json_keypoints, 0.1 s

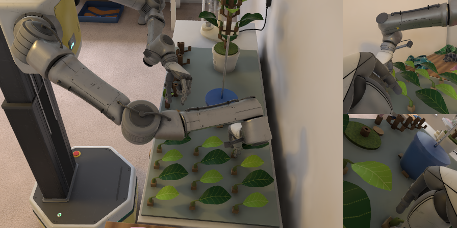R 704 -276 48, 2 2 -100, -19 98 2, 13, tips 15 30 134, 16 71 135, 7 47 80, -11 43 71. L 496 -131 152, -10 -65 -76, -77 53 -36, 29, tips 13 -19 134, 16 -82 135, 7 -47 81, -11 -43 71. Base. Camera 509 -1104 998, -2 73 -68, 100 2 -1
{"right": {"points": [701.3, -278.8, 167.7, 706.7, -292.4, 47.5, 700.3, -259.8, 48.1], "thumb": [15.1, 29.6, 134.5], "index": [16.2, 71.1, 135.2], "middle": [6.7, 47.0, 80.5], "ring": [-10.7, 43.4, 71.1]}, "left": {"points": [508.0, -53.0, 242.2, 477.5, -117.6, 142.7, 515.0, -143.8, 160.3], "thumb": [13.5, -19.3, 133.7], "index": [16.4, -81.9, 135.3], "middle": [6.7, -47.2, 80.7], "ring": [-10.6, -43.4, 71.4]}, "base": [0.0, 0.0, 0.000]}

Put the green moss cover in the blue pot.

{"right": {"points": [701.6, -279.0, 167.6, 707.1, -292.4, 47.3, 700.7, -260.2, 48.0], "thumb": [15.0, 30.0, 134.3], "index": [16.6, 71.2, 135.1], "middle": [6.6, 47.0, 80.0], "ring": [-10.7, 43.8, 71.2]}, "left": {"points": [498.4, -62.5, 241.0, 475.5, -126.0, 138.8, 523.0, -135.9, 146.1], "thumb": [13.6, -19.3, 133.7], "index": [16.4, -82.0, 135.3], "middle": [6.7, -47.2, 80.9], "ring": [-10.6, -42.7, 71.5]}, "base": [0.1, 0.1, 0.000]}
